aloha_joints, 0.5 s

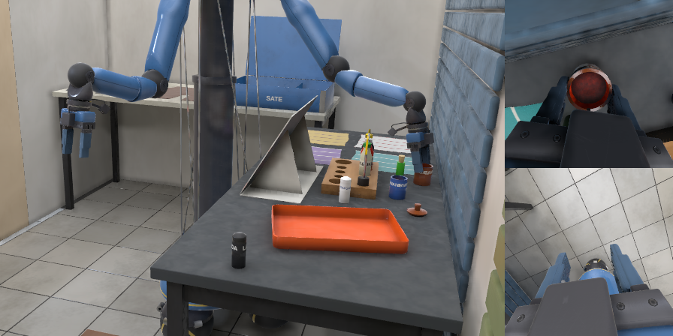R joints 56 16 91 0 -97 0, 356 -618 133, 10 -14 -99, -82 -57 0, 60. L joints 26 34 49 0 -67 0, 619 479 59, 23 11 -97, 44 -90 0, 57. Torso joints 771. Base. Camera 1957 -800 568, -86 41 -29, 42 91 4
[0.457, 0.589, 0.847, 0.006, -1.175, -0.007, 0.61, 0.972, 0.277, 1.587, 0.003, -1.693, -0.003, 0.64, 0.771, 0.000, 0.000, 0.000]

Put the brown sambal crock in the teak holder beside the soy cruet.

[0.458, 0.562, 0.961, 0.006, -1.260, -0.008, 0.55, 0.973, 0.277, 1.587, 0.004, -1.692, -0.004, 0.64, 0.771, 0.000, 0.000, 0.000]
